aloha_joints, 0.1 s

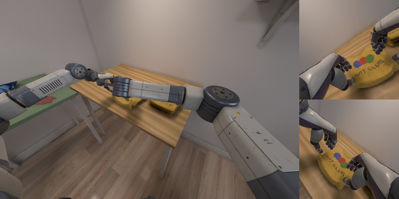R joints 90 -8 -87 82 39 -85 96, 571 207 89, 23 19 -96, 97 -5 22, 30, tips 15 24 124, 21 69 125, 4 70 125, -13 69 122, -28 72 109. L joints 81 67 -75 92 93 -48 -2, 631 328 90, 16 -18 -97, -88 41 -22, 30, tips 15 -24 124, 21 -70 125, 4 -69 125, -13 -70 122, -28 -72 109. Torso joints 531. Base. Head 9 40. Camera 133 14 452, 76 12 -64, 16 -99 0
[1.419, 1.177, -1.303, 1.614, 1.630, -0.833, -0.027, 0.32, 0.015, -0.024, 0.124, 0.021, -0.070, 0.125, 0.004, -0.069, 0.125, -0.013, -0.070, 0.122, -0.028, -0.072, 0.109, 1.567, -0.137, -1.515, 1.432, 0.679, -1.483, 1.677, 0.32, 0.015, 0.024, 0.124, 0.021, 0.069, 0.125, 0.004, 0.070, 0.125, -0.013, 0.069, 0.122, -0.028, 0.072, 0.109, 0.531, 0.000, 0.000, 0.000, 0.160, 0.700]

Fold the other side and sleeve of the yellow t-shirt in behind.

[1.458, 1.103, -1.326, 1.546, 1.582, -0.871, 0.019, 0.32, 0.015, -0.024, 0.124, 0.020, -0.070, 0.125, 0.004, -0.070, 0.126, -0.013, -0.070, 0.122, -0.028, -0.072, 0.109, 1.568, -0.101, -1.496, 1.394, 0.719, -1.410, 1.569, 0.32, 0.015, 0.024, 0.124, 0.021, 0.069, 0.125, 0.003, 0.071, 0.126, -0.013, 0.069, 0.122, -0.028, 0.072, 0.109, 0.532, 0.000, 0.000, 0.000, 0.159, 0.699]
